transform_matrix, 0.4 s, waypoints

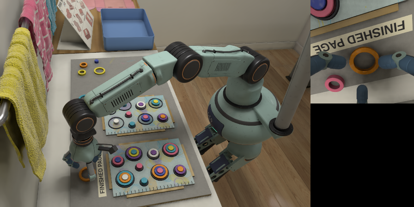R 636 184 48, 0 0 -100, 78 63 0, 53, tips 0 -34 135, 30 17 135, -30 17 135. Base. Camera 638 716 839, -28 -68 -68, -95 30 9
matrix: -0.631 0.776 -0.004 0.636 0.776 0.631 0.002 0.184 0.004 -0.002 -1.000 0.048; gripper: 0.053; thumb: 0.000 -0.034 0.135; index: 0.030 0.017 0.135; middle: -0.030 0.017 0.135
base: 0.000 0.000 0.000

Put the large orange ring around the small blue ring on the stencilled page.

matrix: -0.631 0.776 0.005 0.640 0.776 0.631 0.005 0.186 0.001 0.007 -1.000 0.044; index: 0.030 0.017 0.136; middle: -0.031 0.017 0.135
